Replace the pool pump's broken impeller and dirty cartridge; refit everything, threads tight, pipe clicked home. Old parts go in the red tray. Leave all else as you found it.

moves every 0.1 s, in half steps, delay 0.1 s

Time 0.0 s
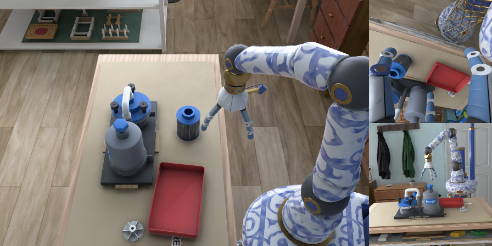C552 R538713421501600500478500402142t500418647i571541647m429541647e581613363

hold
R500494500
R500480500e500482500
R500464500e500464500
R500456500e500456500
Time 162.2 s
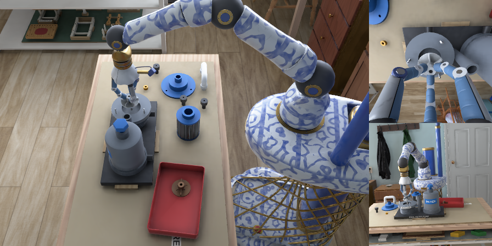C552 R454729462500600500449500414015t500485646i514508646m487508646e531640458

hold
hold
R501504502t500512494i484490490m515492491
R501508502497500499500t500518490i476486484m523488485
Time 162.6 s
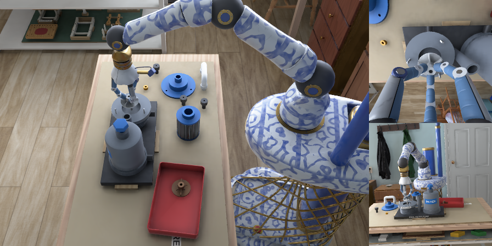C552 R454729462500600500449500414015t500485646i514508646m487508646e531640458

R501508502t500520489i475485482m524487483
R501508502
R500510500
R500514500
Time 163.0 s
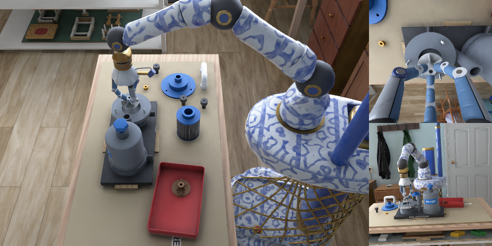C552 R454731463500600499449499414014t500486646i514507646m487507645e531641459

R500510500
hold
hold
R499512498t500527482i466481470m532483473
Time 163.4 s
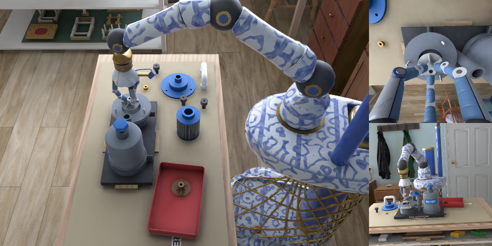C552 R454733463501600499449499414014t500486646i514507646m488507645e530641459

R499520498t500529480i464480467m534481470
R499526498i463479466
R499528498m534481470
R499530498
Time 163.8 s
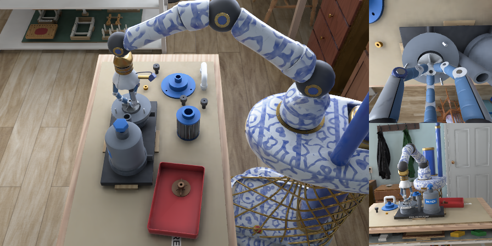C552 R454737463500600499449499414013t500486645i514507646m488507645e529643459

R499530498i464479467
R499528498
R499522498
R499514498
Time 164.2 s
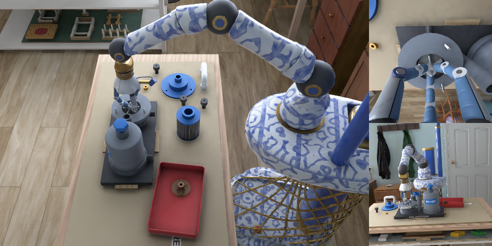C552 R454741463501600499449499414013t500486645i514507645m488507645e528645459

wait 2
R499508498t500515492i479488487m520490488
R499502498500502500500t500501500i499500500m501500500
Rt500499500i501500500m499500500
Rt500499500i501501500m499501500
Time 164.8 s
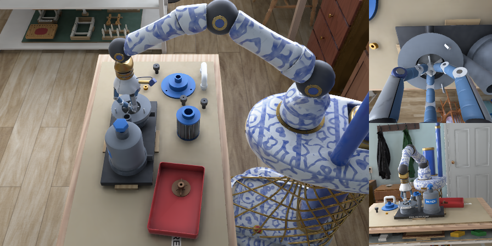C552 R454741463501600499449500414014t500485645i514508646m487507646e528645459

Rt500499499i501501499m499501499
R500500500t500498500i502501500m498501500
R500486500t500496500i503502500m497502500
R501468502500498500500
R504450511
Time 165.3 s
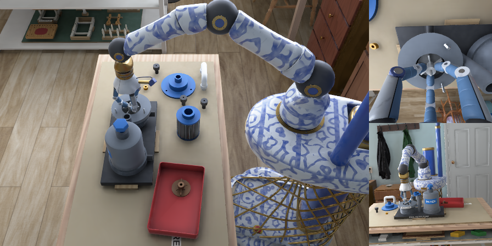C552 R454740463501600499449499414021t500482645i517509646m484509646e528644459

R506446525t500498500m498501500
R511460547t500498501i501501501m498501501
R513482567t500498501m498501501
R515492585t500498501i501501501
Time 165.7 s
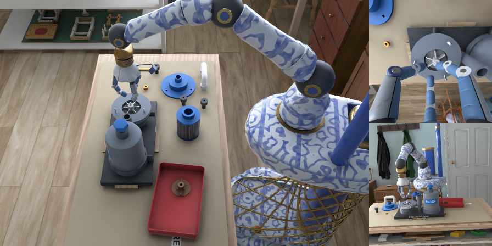C552 R455730468500600499450499414026t500479646i519510646m482510646e532640461

R518498593
R519514591503500501500
R517534583
R515556571
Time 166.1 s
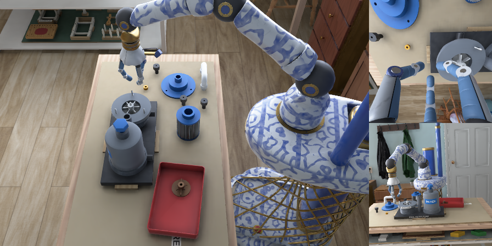C552 R459730488500600499450499414029t500477646i520511647m481511646e534642470

R512574561
R509582554
R509578547
R507560535
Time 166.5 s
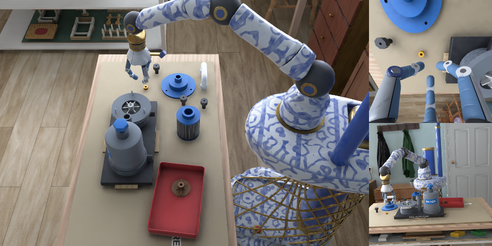C552 R462748503500600500450500414029t500477647i520511647m481511646e532654479

R506542523
R502522512
hold
hold
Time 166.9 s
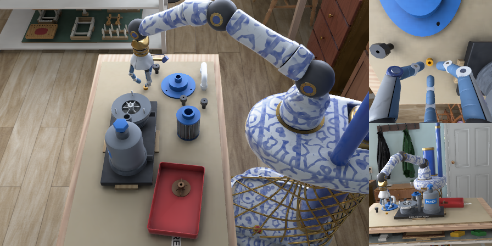C552 R462756508500600500450500414029t500477647i520511647m481511646e531658481

hold
hold
R500518500
R500536500
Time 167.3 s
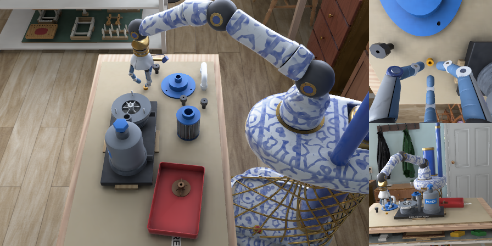C552 R462756508500600500450500414029t500477647i520511647m481511646e531658481

R500540500
R500536500
R500520500
hold
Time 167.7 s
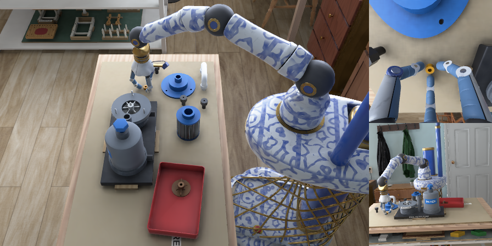C552 R462764508500600500450500414029t500477647i520511647m481511646e530664482

hold
R500482500
R500464500i501501500
R500458500
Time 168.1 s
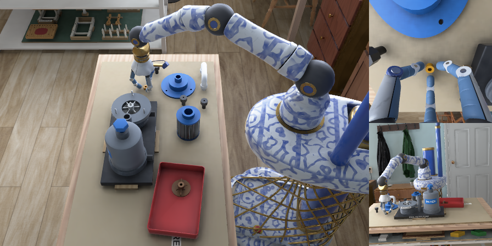C552 R462762508500600500450500414029t500477647i520511647m481511646e530663481

R500462500
R500478500
hold
hold
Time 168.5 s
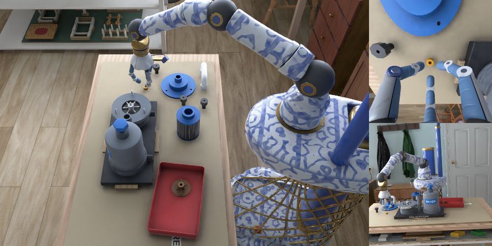C552 R462755508500600500450500414030t500477647i521512647m481511646e532658481

hold
R500518500i499500500
R500538500
R498542501
R500534500
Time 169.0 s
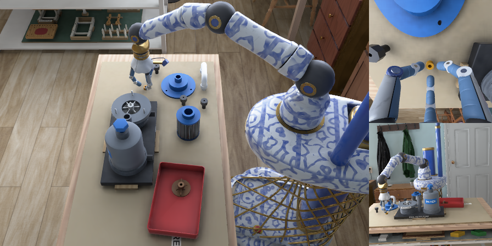C552 R462761508500600500450500414029t500477647i520512647m481511646e531661481

R500518500
R500506500
hold
hold
R502502499t500505500i496497500m504498500
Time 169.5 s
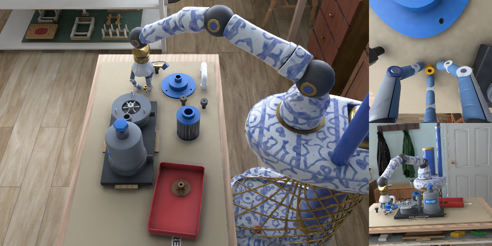C552 R462764508500600500450500414029t500477647i520512647m481511646e530664481

R504502499
R502502499500502500500t500505500i496497500m504498500
R501502502t500505500i496497500m504497500
Rt500505500i495497500m504497500
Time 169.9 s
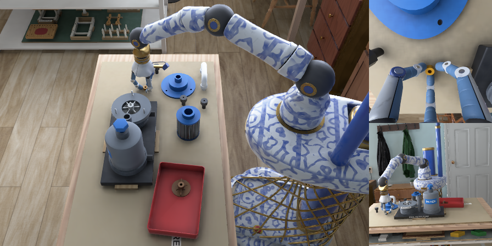C552 R463764507500600500449500414021t500482647i517510647m484509647e530663481

Rt500505500m504497500
Rt500501500i495497500m501500500
R499500503t500502499i497498498m503498498
R499482503500498500500t500506497i492495496m508495496
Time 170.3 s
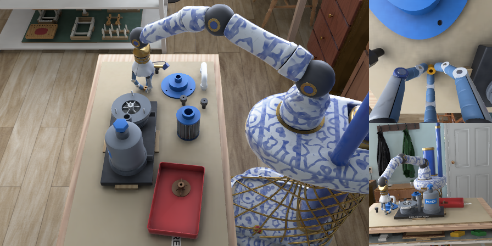C552 R463764507500600500449500414016t500485647i515509648m486508647e530663482

R496460499t500510495i488493493m513492493
R496436487t500511495i488493493m513492493
R496420474
R493414460
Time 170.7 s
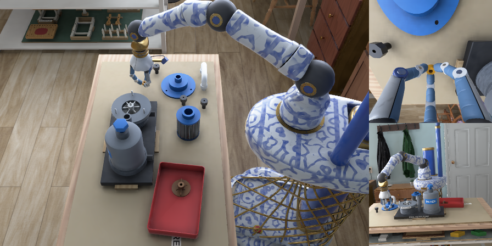C552 R462754506500600500450500414013t500486647i513508646m488507646e531658481

R490414449
R489422440
R489428434
R487444428
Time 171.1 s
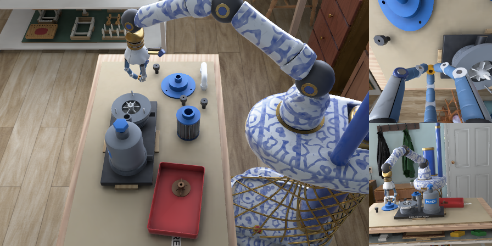C552 R460735494500600500450500414013t500486647i513508646m488507646e533646474

R487466422
R483486417
R483500417
R486504425
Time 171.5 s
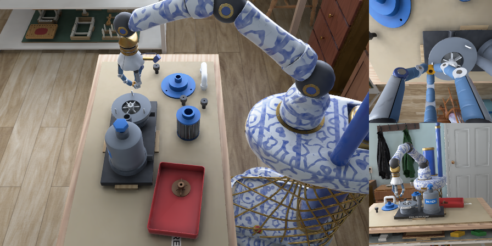C552 R457729477500600500450500414013t500486647i513508646m488507646e533640466

R489506434
R492512450
R493516466i490493494m511491493
R497510484
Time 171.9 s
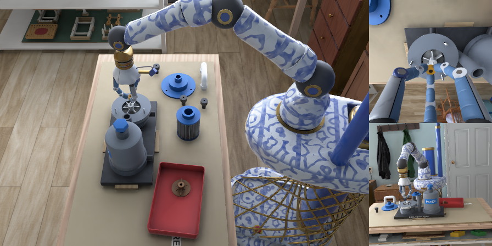C552 R454732463500600500450500414013t500486647i513508646m488507646e531640458

R499502496
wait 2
Rt500512494i488492493m513491492
R501502502t500514493i486491492m515490491
R501506502
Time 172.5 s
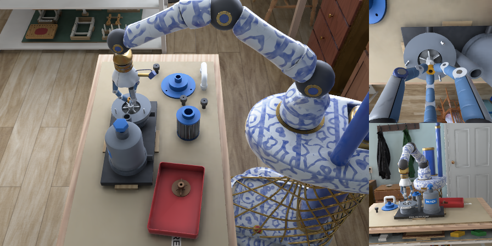C552 R454732462500600500450500414013t500486647i513508646m488507646e531640458

R501508502502500499500
R501510502i486490492
R500510500501500497500
R500510500
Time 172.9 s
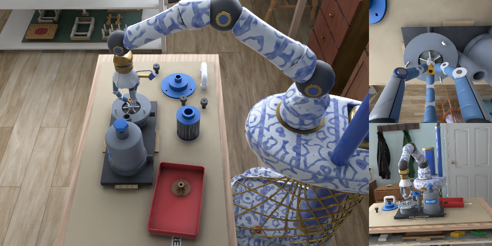C552 R454734463500600501450501414013t500486647i513508646m488507646e530641458

R500510500
R500508500
R500510500
R502512499
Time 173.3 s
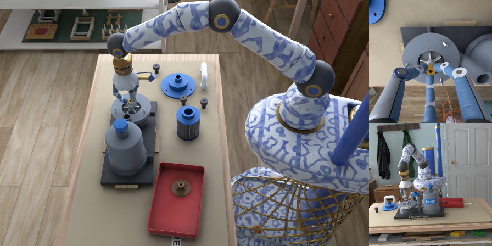C552 R454736463501600501450501414013t500486647i513508646m488507646e529642458

R500498500
hold
hold
hold
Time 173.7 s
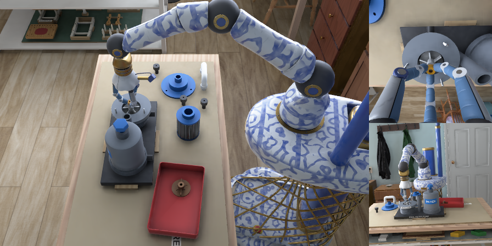C552 R454736463501600501450501414013t500486647i514508646m488507646e529643458

Rm514489491
hold
R502498499t500517491i483489490m518487488
R502504499t500523486i475484482m525483480
R502512499t500524485i474484481m526483479
R502518499
R502522499
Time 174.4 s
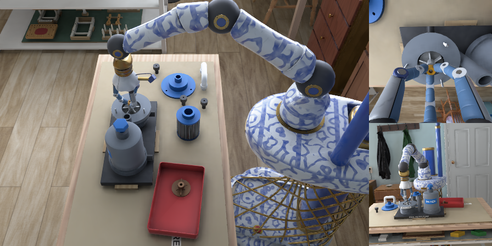C552 R454738463501600501450501414012t500487646i513508646m488505646e529643458

hold
Rt500522487i475482481m527488482
hold
Rm528490482
Rt500525484i471479476m532488477
R502512499t500528481i468477471m535486472
R502514499t500528480i467477470m536486471
R501516497i467476470
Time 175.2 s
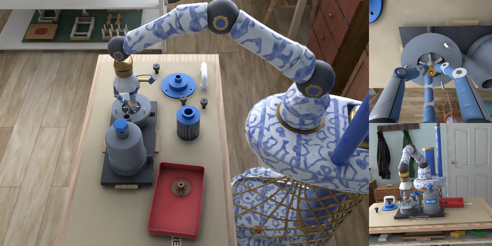C552 R454739463501600501450501414011t500488645i513509646m487502645e528644458

R501518497m536487471
R501518497
Rt500527481i466478469m536484469
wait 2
R501508497t500515492i481487488m520491488
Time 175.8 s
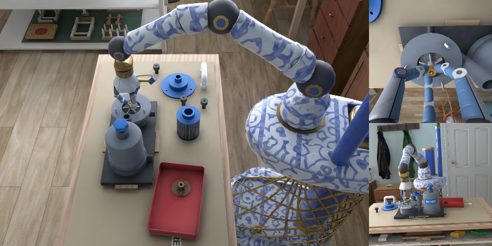C552 R454739463501600501450501414010t500489645i512509645m487502645e528644458

R501502497t500499500i500499500m501500500
R501500497500502500500i501500500m500501500
Rt500499500i501500500m499501500
Rt500499499i501501500m500501499
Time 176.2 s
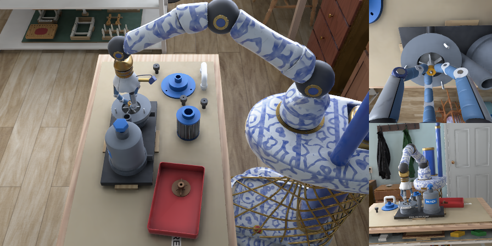C552 R454739463501600501449501414015t500486645i514510646m485503646e529643458

R499500498t500498499i502501500m499502499
R500490500t500490500i508504500m493508500
R502476499500498500500t500484501i510504500m488512500
R506458504t500488502m490510501
R510448511i505502501m495505501
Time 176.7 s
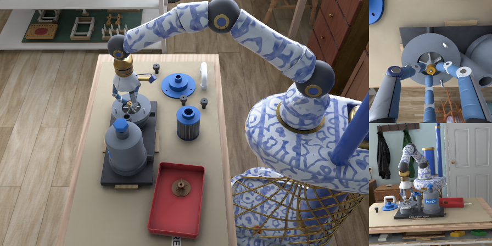C552 R454736463501600501449501414030t500477645i520513646m479509645e529642458

R524462528
R538482545
R553494559498500501500i501500500
R563500570
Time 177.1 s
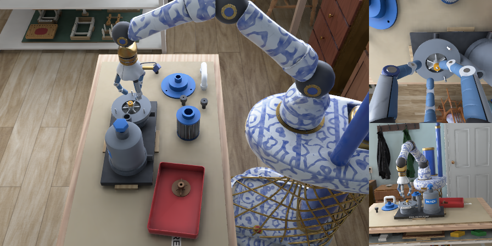C552 R461728470501600501450501414042t500470647i525515647m474514646e537633463

R567506577500500500500
R567512575
R565520571
R563526572
